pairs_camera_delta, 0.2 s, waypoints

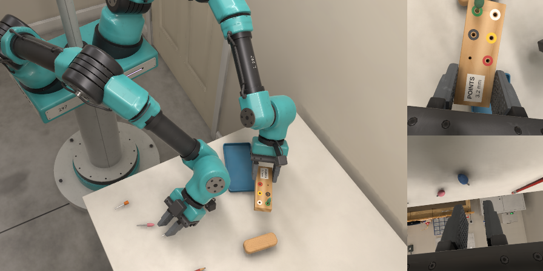R -95 246 1126, -62 74 26, 63 66 -41, 24. L 170 110 1174, -11 92 38, -99 -12 0, 46. Camera 1124, 6 -57 -82

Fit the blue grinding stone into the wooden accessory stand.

R: position x=+1 y=+1 z=+1 rotation rx=+0.0 ry=+0.1 rz=-0.1 | L: position x=+0 y=+0 z=+0 rotation rx=-0.1 ry=+0.0 rz=+0.0 grip=-10
